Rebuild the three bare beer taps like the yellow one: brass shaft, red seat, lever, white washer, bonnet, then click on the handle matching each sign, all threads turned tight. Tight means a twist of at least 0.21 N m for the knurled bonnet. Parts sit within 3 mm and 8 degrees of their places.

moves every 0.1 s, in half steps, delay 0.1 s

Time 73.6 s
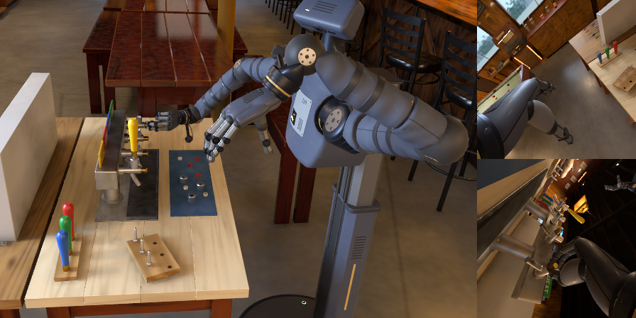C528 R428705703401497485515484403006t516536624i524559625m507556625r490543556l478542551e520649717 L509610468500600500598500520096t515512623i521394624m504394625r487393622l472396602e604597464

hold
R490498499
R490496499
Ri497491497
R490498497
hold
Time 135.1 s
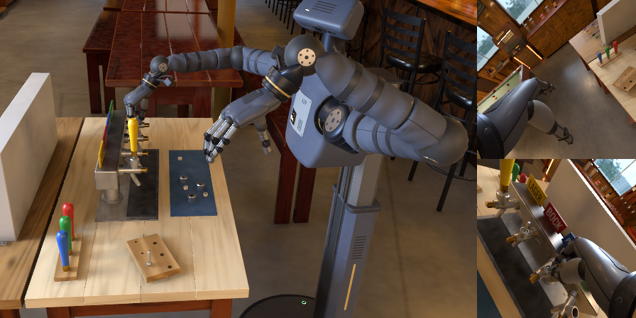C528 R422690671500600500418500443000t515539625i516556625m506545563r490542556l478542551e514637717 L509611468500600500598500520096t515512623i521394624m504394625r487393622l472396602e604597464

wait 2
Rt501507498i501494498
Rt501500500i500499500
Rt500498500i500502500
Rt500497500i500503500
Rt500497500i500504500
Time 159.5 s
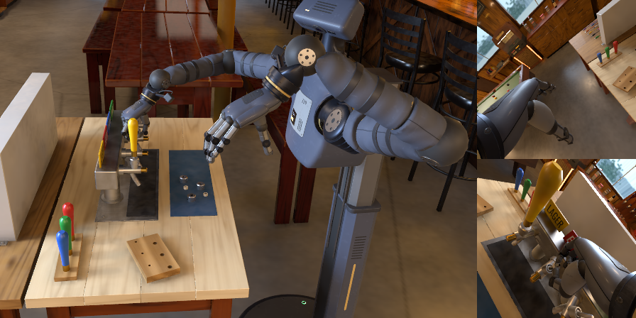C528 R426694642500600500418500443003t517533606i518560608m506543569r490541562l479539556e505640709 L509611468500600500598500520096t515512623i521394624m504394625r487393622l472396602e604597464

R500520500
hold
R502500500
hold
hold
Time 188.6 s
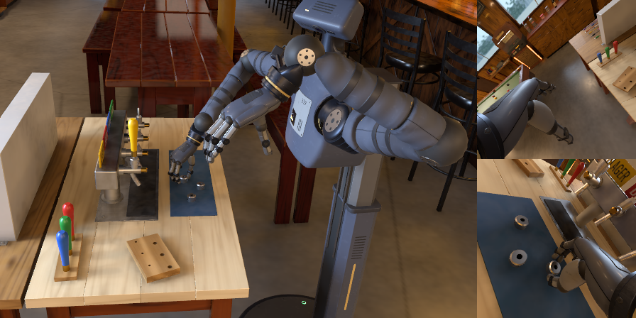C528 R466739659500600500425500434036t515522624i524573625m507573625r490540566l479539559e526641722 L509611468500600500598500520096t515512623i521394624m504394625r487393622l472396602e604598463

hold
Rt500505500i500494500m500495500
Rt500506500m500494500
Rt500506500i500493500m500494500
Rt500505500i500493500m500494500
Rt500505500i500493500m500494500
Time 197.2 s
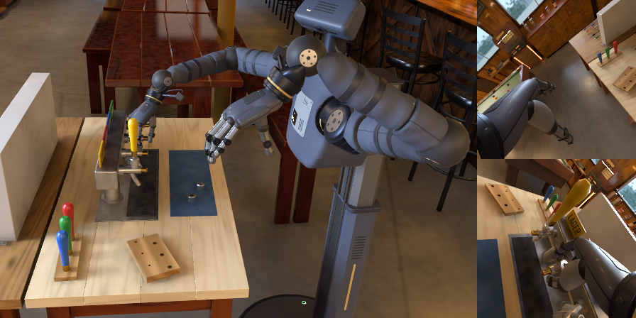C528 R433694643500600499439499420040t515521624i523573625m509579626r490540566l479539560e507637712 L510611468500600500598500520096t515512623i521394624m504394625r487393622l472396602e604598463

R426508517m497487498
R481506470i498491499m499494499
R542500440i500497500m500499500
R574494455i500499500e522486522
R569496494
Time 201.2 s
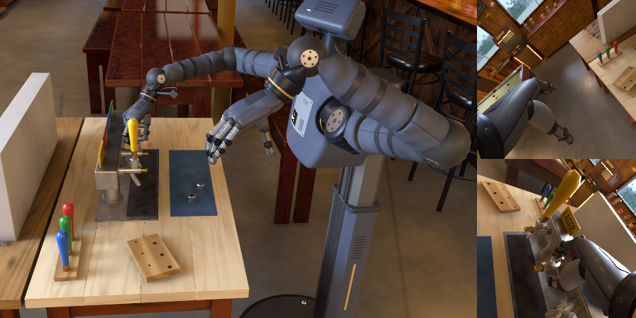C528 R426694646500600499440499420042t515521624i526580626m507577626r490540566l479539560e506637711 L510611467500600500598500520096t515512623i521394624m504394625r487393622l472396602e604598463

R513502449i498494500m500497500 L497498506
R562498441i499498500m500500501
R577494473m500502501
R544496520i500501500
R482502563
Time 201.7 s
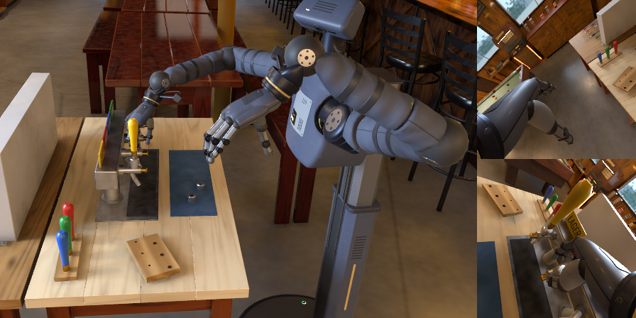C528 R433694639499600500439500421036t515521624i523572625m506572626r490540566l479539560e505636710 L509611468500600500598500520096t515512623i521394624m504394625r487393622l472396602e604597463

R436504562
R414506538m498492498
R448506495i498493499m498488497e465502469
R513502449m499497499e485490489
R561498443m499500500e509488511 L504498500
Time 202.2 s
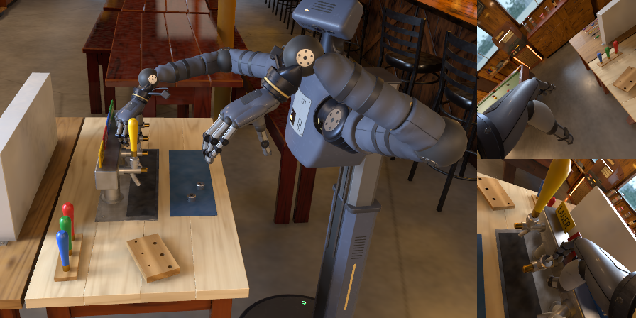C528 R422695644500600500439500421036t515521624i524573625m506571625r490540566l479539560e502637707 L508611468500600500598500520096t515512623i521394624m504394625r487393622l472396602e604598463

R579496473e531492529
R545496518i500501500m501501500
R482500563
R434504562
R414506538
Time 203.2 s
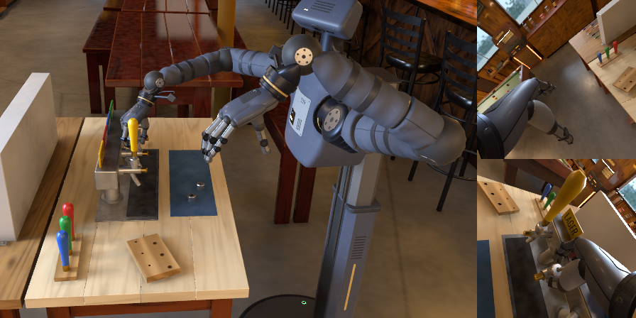C528 R430695639500600500439500421036t515521624i524572625m506571625r490540566l479539560e503636708 L509611468500600500598500520096t515512623i521394624m504394625r487393622l472396602e604597463

R482502561
R434504562
R412504540m498495499
R439510508m496488498
R502512474i498495500m499497500
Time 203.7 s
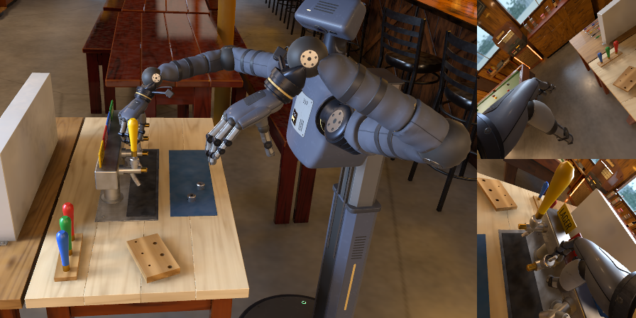C528 R422694646500600500439500421038t515521624i525575625m507574625r490540566l479539560e503636709 L509611467500600500598500520096t515512623i521394624m504394625r487393622l472396602e604598463

R536504463
R530498475m500501500
R509496489i500501500
Ri500501500
hold
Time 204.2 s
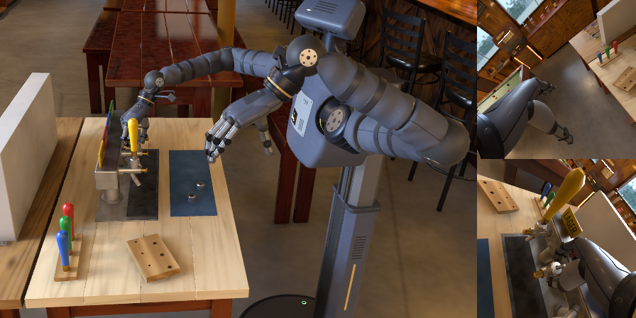C528 R427695641500600500439500421036t515521624i524572625m506572625r490540566l479539560e503636708 L510611468500600500598500520096t515512623i521394624m504394625r487393622l472396602e604597463

hold
Rt500504500i500495500m500496500
Rt500505500
Ri500495500m500496500 L502500498
Rt500504500i500494500m500496500
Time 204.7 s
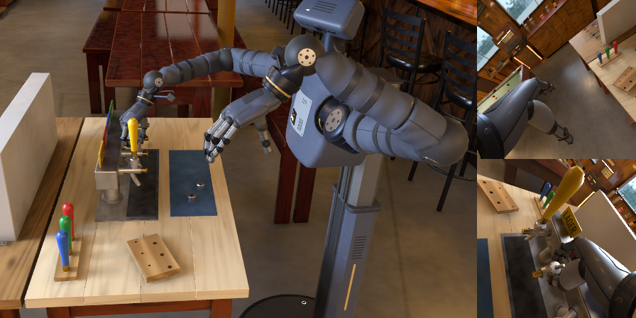C528 R426695641500600500439500421029t515525624i524568626m506569625r490540566l479539560e503636708 L509611468500600500598500520096t515512623i521394624m504394625r487393622l472396602e604597463

Rt500499500i500495500m500496500
Ri500494500m500496500
Ri500499500m500495500
Rt501512497i499494498m500496498r500501498l500500499
Rt502525493i498489496m500491496r500500497l500500497
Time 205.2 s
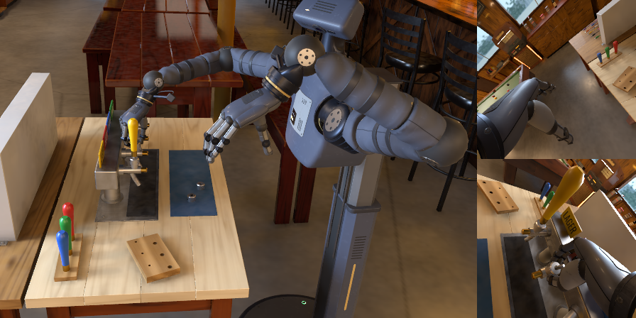C528 R426695641500600500439500421025t515524624i524563626m506565626r490540566l479539560e503636708 L509611468500600500598500520096t515512623i521394624m504394625r487393622l472396602e604598463

Rt503534488i498484494m499487493l501500497
R500500500500504500500t503532488r500500497
R500500500500520500500i498484494m499485494r500500497l501501497
R500500500500536500500i497484494r500500497
R498500500500546500500r500500497l500500498
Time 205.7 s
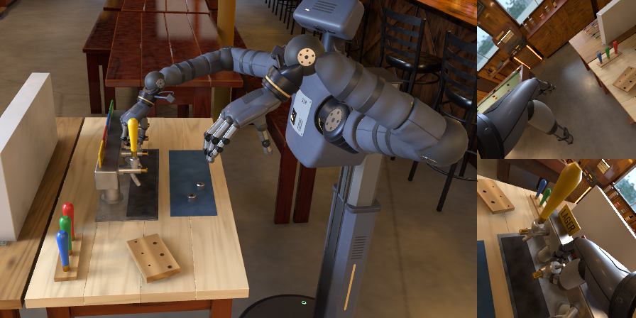C528 R426696641500600500431500427020t514528624i525562625m505564625r490540562l479539556e503636708 L509611468500600500598500520096t515512623i521394624m504394625r487393622l472396602e604598463

R498500500500548500500r500500497l500500498e500488502
R498500502500548500500
R496500502500546500500t510531489m500484493r500501497l500501498
R496500504500530500500
Rt515531488i497487495l500501499
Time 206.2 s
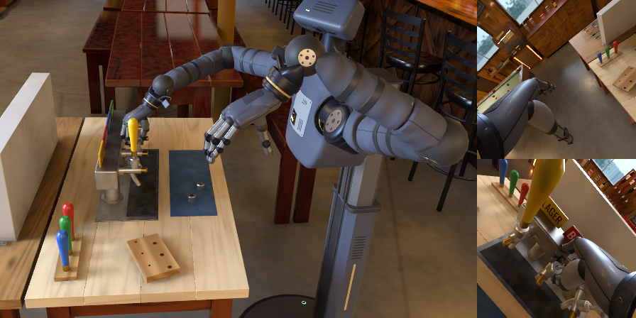C528 R427696641500600500408500460019t507528623i524559625m506565625r491540558l479540553e503635709 L509611468500600500598500520096t515512623i521394624m504394625r487393622l472396602e604598463

Rr499501499l500501499
Rt517532488
R496498504500506500500
R496500504500520500500t517532487r500502499l500501499
R498500504500532500500
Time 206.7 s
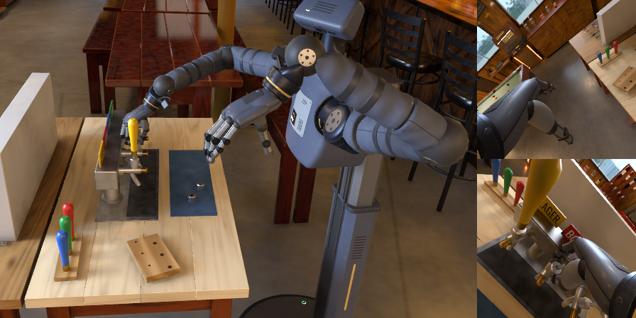C528 R426696641500600499407500464019t508528624i525559625m506565625r490541556l478541551e503635709 L509611468500600500598500520096t515512623i521394624m504394625r487393622l472396602e604598463

R498500504500526500500t518532487
hold
hold
R498500504502504498500t519532487i496486494m499483492
hold
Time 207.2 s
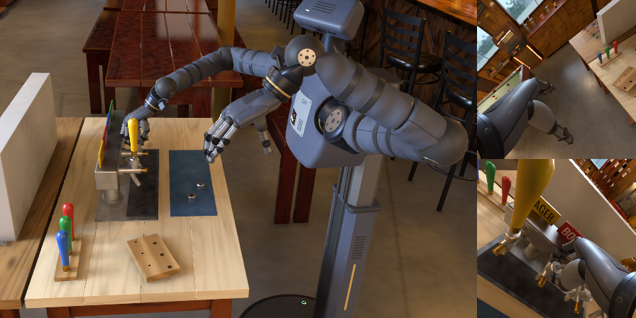C528 R426696641499600499403499476019t509528624i525560625m506565625r490543556l478542551e502635708 L509611468500600500598500520096t515512623i521394624m504394625r487393622l472396602e604598463

Rt520533486
Rt516526491i497489496m499487494
Rt506509499i499496499m500495499
Rt500499500i500501500m500501500
R498500504t500498500i500502500m500502500
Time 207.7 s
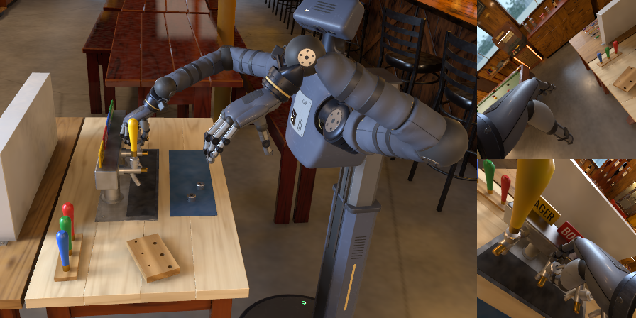C528 R426696641500600500403500476021t509527624i525560625m507565625r490543556l478542551e502635708 L509611468500600500598500520096t515512623i521394624m504394625r487393622l472396602e604598463

Rt500497500i500503500m500503500
Rt500497500i500503500m500504500
Rt503490500i500514500m500511500r500498504l500498504
Rt505493500i499514500m500508500r500499504l500499503
Ri499510500r500498507l501498506
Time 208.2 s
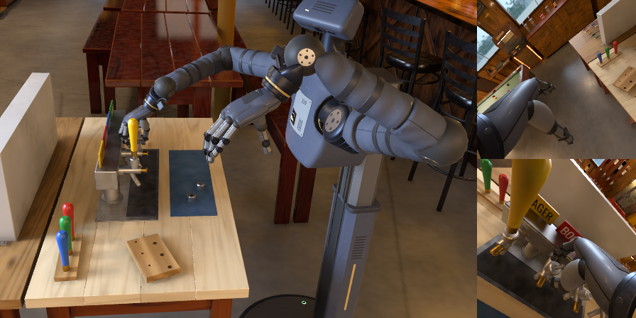C528 R426696641500600500403500478038t510519624i525571625m507574625r490542558l478541552e502635708 L509611468500600500598500520096t515512623i521394624m504394625r487393622l472396602e604598463

Rt503500500i499502500r500500504l500500503
R500496500t502501500r500500504l500500503
R502474500r500500502l500500502
R504448498r500500502
R525432494500496500500
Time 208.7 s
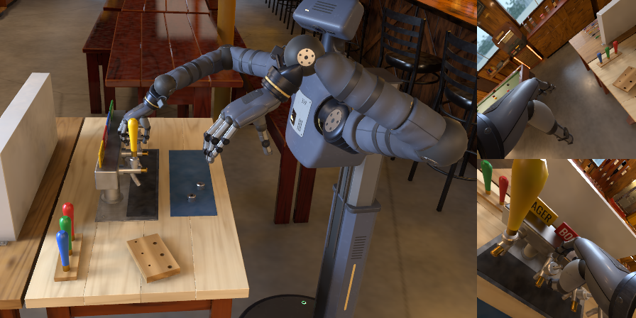C528 R426692641500600500403500477044t515517624i524576625m507576625r490541564l478540558e502635708 L509611468500600500598500520096t515512623i521394624m504394625r487393622l472396602e604598463

R549438488500492500500r500499501l501500501
R572484481500490500500r500499501
R583536475500488500500e526500522
R583570475500484498500r500500501l500499501e524514518
R576580479498482498500e523522514
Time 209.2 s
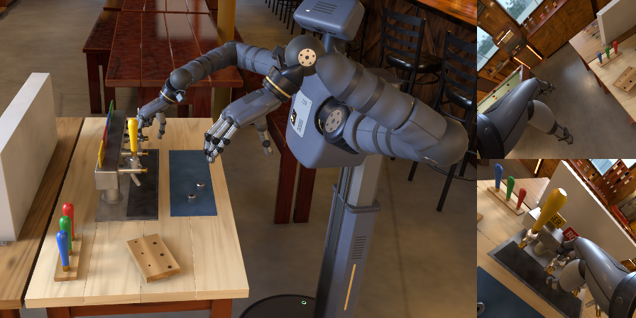C528 R442688637500600500405500469044t515518624i524576625m507576625r490540565l479540559e507632712 L509611468500600500598500520096t515512623i521394624m504394625r487393622l472396602e604598464

R574586481498484500500e519524510
R572588481500484500500
R572586479500484500500
R574586479500484500500
R574582479500486500500
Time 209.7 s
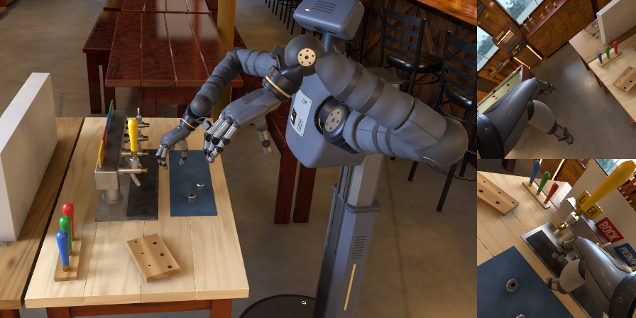C528 R461711631500600500411500455044t515518624i524576625m507576625r490540566l479539560e512639715 L509611468500600500598500520096t515512623i521394624m504394625r487393622l472396602e604598463

R572576479498488500500
R556562483498492500500
R535548491500496500500
R514528497
hold
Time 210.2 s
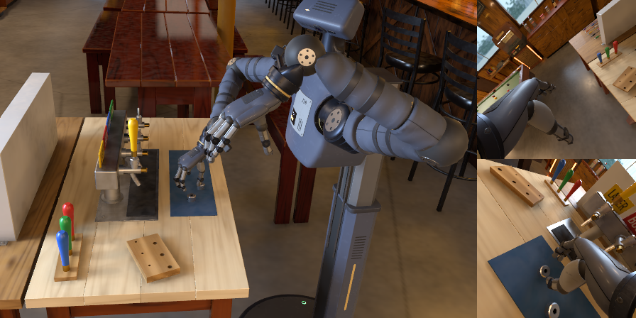C528 R476728627500600500414500448044t515518624i524576625m507576625r490540566l479539560e513648713 L509611468500600500598500520096t515512623i521394624m504394625r487393622l472396602e604598463

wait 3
R500500500
hold
hold
R500520500500498498500t500502500i500499500m500498500
R500542498t501507499i500496499m500496499r500500498l500500499
R500550500t500502500i500499500m500499500r499500500l501500500e491520485
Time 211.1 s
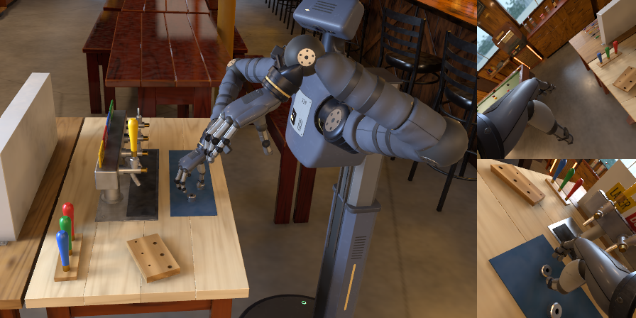C528 R476730627500600500415500448043t515518624i524576625m507576625r490540566l479539560e513649713 L509611468500600500598500520096t515512623i521394624m504394625r487393622l472396602e604598463

R498544500t501507499i500496499m500497499r500500499l500500499
R498526500t500498501i500501501m500501501r500500501l500500501
hold
hold
hold
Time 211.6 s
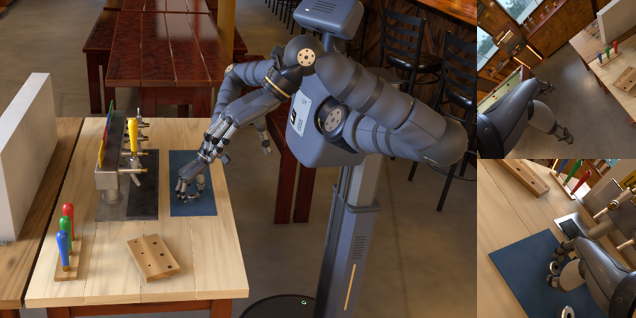C528 R476739627501600500415500448039t515521624i524574626m507574626r490540566l478539560e512653710 L509611468500600500598500520096t515512623i521394624m504394625r487393622l472396602e604598463

Rt500505500i500494500m500495500
Rm500494500
Rt500505500i500493500m500494500
Rt500505500i500493500m500494500
Rt500505500i500493500m500494500
Rt500502500m500494500
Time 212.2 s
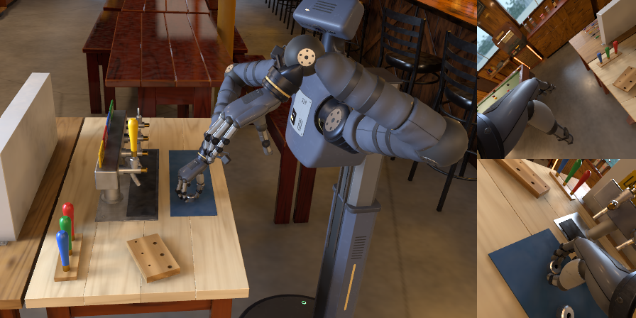C528 R476739627501600500415500448027t515525625i524567626m507568626r490540566l478539560e512653710 L509611468500600500598500520096t515512623i521394624m504394625r487393622l472396602e604598463

Rt500505499i499497499m500498499l501500499
Rt501511497i499496498m499496497r500500498l501500498
Rt501517495i499494497m499495496r500500497l501500497
Ri499493498m499494497
R502496500t501515496i499491498m500492498r500500497l501500497
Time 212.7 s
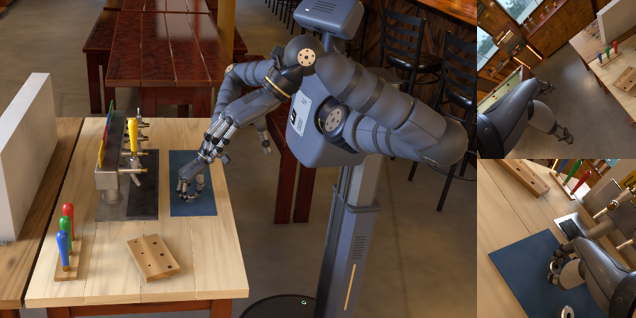C528 R476739627501600500415500448023t515527624i524565626m506566625r490540564l479539558e512653710 L509611468500600500598500520096t515512623i521394624m504394625r487393622l472396602e604598463

R500476500r500500497
R498454502l500500498
R487438509m500492497r500500497l500500498
R476430520500498500500
R465420531500496500500r500501497l500501498
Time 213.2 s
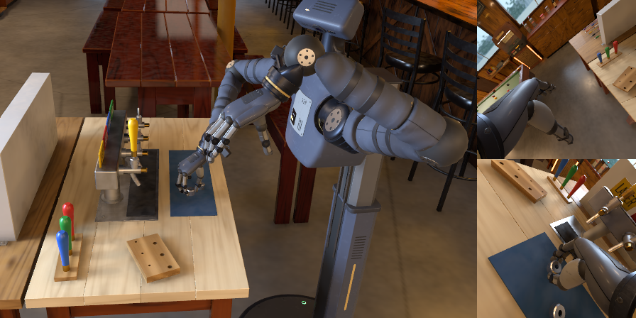C528 R475730628500600500415500448022t515527624i524564626m506565626r490540561l479539555e513649713 L509611468500600500598500520096t515512623i521394624m504394625r487393622l472396602e604598463

R456416538500496500500
R450414542500496500500
R446418543500494500500t502515496r499501498l500501498
R441422547
R437428550500496500500
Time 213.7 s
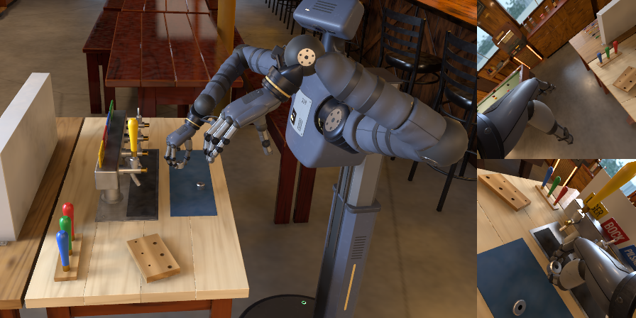C528 R463709638500600500417500444022t515527624i524564626m507565626r490541557l479540552e518636720 L509611468500600500598500520096t515512623i521394624m504394625r487393622l472396602e604598463

R435434554500494500500r500502499l500501499
R433438556500494500500
R432440558500494500500
R430442558500494500500
R428446560e483486492
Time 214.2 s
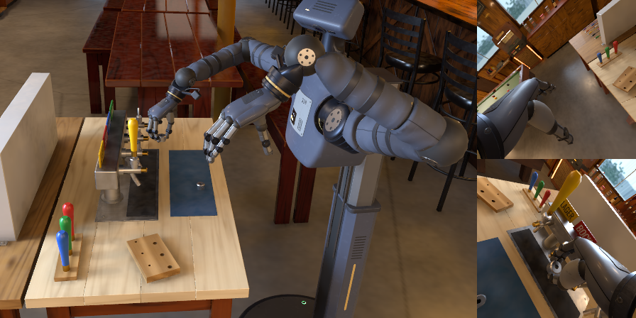C528 R445691652500600500420500441022t515527624i524564626m507565626r490543556l478542550e521630722 L509611468500600500598500520096t515512623i521394624m504394625r487393622l472396602e604598463

R428448560502496500500e477486490
R430450558502494500500
R435454552500494500500
R448470541500496500500
R465488529
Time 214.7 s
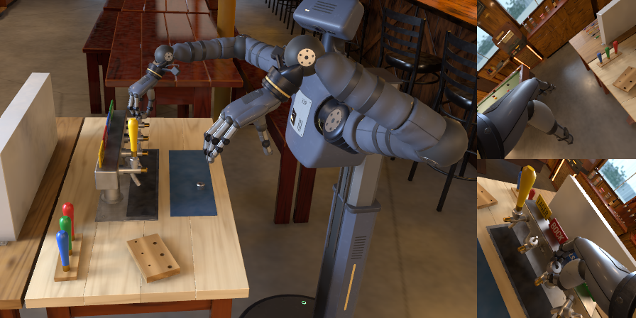C528 R427677667500600500422500437022t515527624i524564626m507565626r490543556l478542550e516627719 L509611468500600500598500520096t515512623i521394624m504394625r487393622l472396602e604598463

R483496514
hold
hold
hold
hold
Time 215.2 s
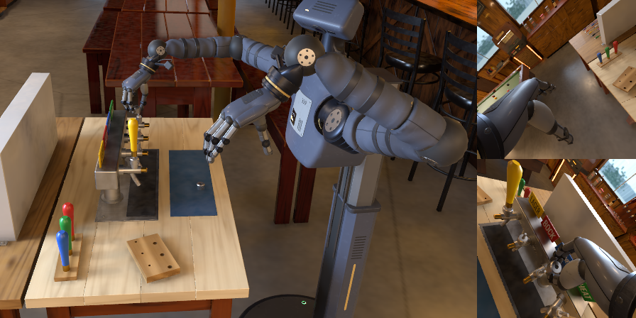C528 R422675671500600500423500436022t515527624i524564626m507565626r490543556l478542550e513627717 L509611468500600500598500520096t515512623i521394624m504394625r487393622l472396602e604598463

hold
hold
R502518502
R502536502
R502546500
R500544500
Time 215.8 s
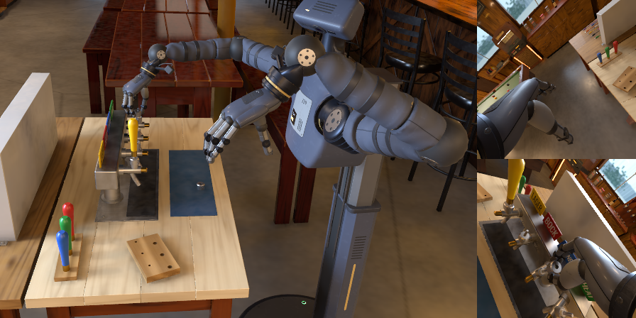C528 R422680671500600500423500436022t515527624i524564626m507565626r490543556l478542550e513628717 L509611468500600500598500520096t515512623i521394624m504394625r487393622l472396602e604598463

R502538500
R502526500
R502518500
R500516500
R500518500
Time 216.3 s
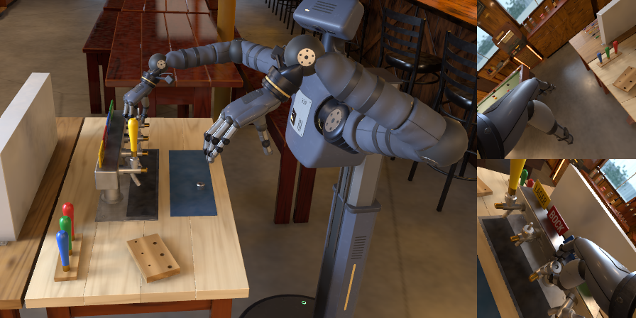C528 R423689672500600500423500436022t515527624i524564626m507565626r490543556l478542550e513630717 L509611468500600500598500520096t515512623i521394624m504394625r487393622l472396602e604598463

R500522500
R500526498
R500528498
R500518500
R500506500
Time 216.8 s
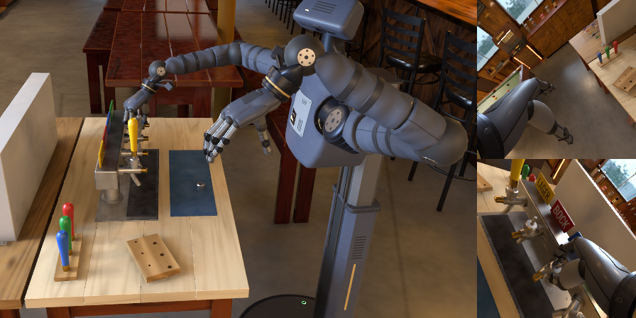C528 R423695671500600500423500436022t515527624i524564626m507565626r490543556l478542550e512632716 L509611468500600500598500520096t515512623i521394624m504394625r487393622l472396602e604598463

hold
hold
R505504516t501511497i498494498m500494498
R505504533t500504499i499498499m500498499e513490509
R484504541500500500500t500498500i500499500m500500499e496494498
R464502537t499496500i500499499m500500499
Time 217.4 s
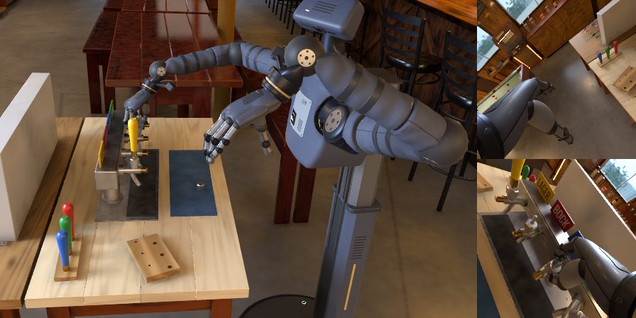C528 R423695672500600499423499436024t517529624i525568626m507568626r490543556l478542550e513632717 L509611468500600500598500520096t515512623i521394624m504394625r487393622l472396602e604598463

R489500489t499493500i499498499m500504500 L499496508
R528498438t500493500i500505499m500506500r500499501l500500501
R560496439i500507500m500506500r500498504l500499503
R564494478i500505500r500499503l501497504 L505502492
R523496538i499502500m499501500r500499506l500499504
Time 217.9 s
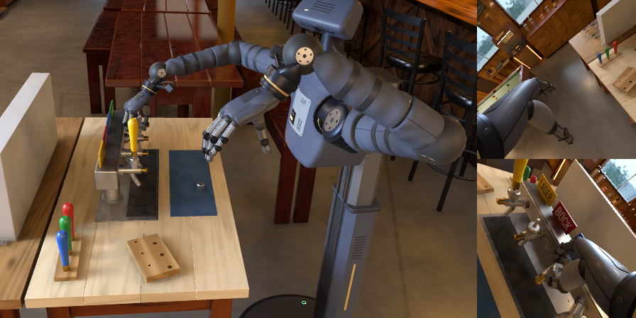C528 R425695668500600500423500436035t515521624i525571625m507571625r490542557l478541552e513631717 L509610469500600500598500520096t515512623i521394624m504394625r487393622l472396602e604597463

R473502578t499500500i499500500l500499502
R438504567l500500502
R433508532m497488498r500500502
R474506474i498491499m500495499r500500502l501500502
R529498430i500497499m500499500r500500502e502490502 L502498502
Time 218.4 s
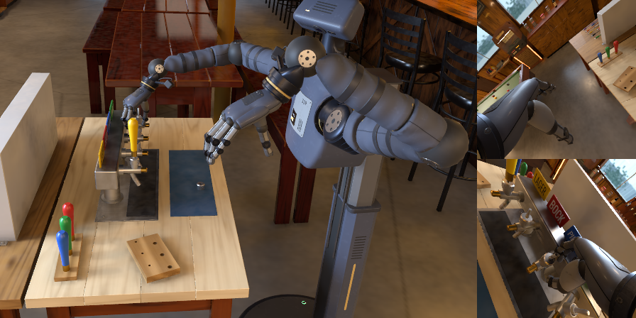C528 R419695677500600499423500436038t515521624i524575626m506573625r490541563l478539556e511633716 L509611468500600500598500520096t515512623i521394624m504394625r487393622l472396602e604598463

R564494440i500499500r500500502l501500502e530486521 L506500497
R564494480i500501500m500501500l500500502e544488528
R522500540m500501500r500499501e530494519
R471504578
R435506568
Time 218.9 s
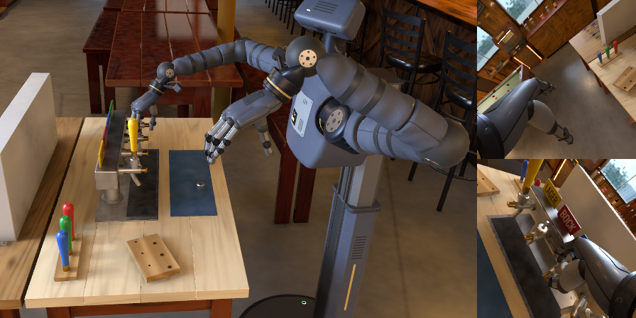C528 R430694670499600500423499436038t515521624i524572625m507575625r490541566l478539559e517630719 L510611468500600500598500520096t515512623i521394624m504394625r487393622l472396602e604598463

R433508534m498488498
R476504476i498491499
R527498430i500497500m500499500
R562496439i500499500
R564496480i500501500
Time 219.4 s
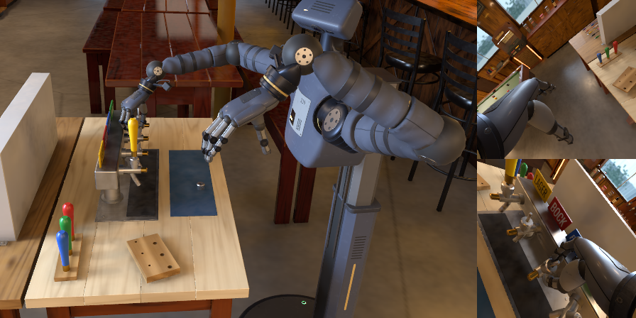C528 R421695671500600499423500436036t515521624i524572625m506572625r490540566l478539559e511632716 L508610469500600500598500520096t515512623i521394624m504394625r487393622l472396602e604598463

R522498540i500501500
R471504578e500496500
R436506566
R433508534m497488498
R476506476i498492499
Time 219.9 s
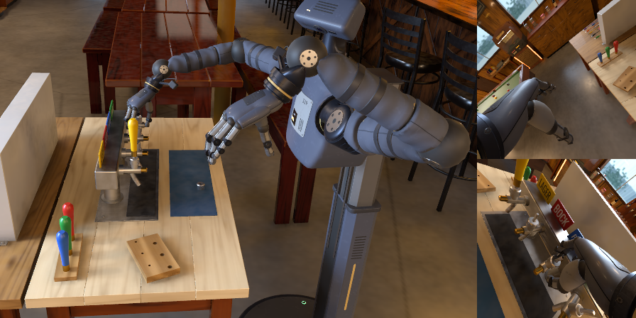C528 R423694676499600499424499436042t515521624i526579626m507576626r490540566l478539559e514631717 L510611467500600500598500520096t515512623i521394624m504394625r487393622l472396602e604598463

R527498430m500499500
R562494439i500499500
R564494480m500501500
R522500540
R471504578i500501500
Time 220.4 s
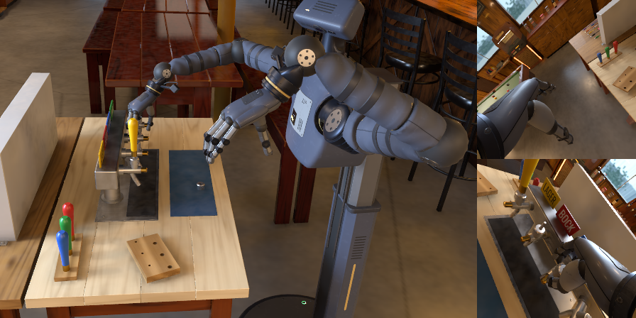C528 R429694668499600500423500436036t515521624i524572625m506572625r490540566l478539559e516630719 L509611468500600500598500520096t515512623i521394624m504394625r487393622l472396602e604598463

R435506568
R433508534m498488498e453504470
R476504474i498492500e472498481
R527496430m500499500e502488502 L502498502
R562496439i500499500 L506500497
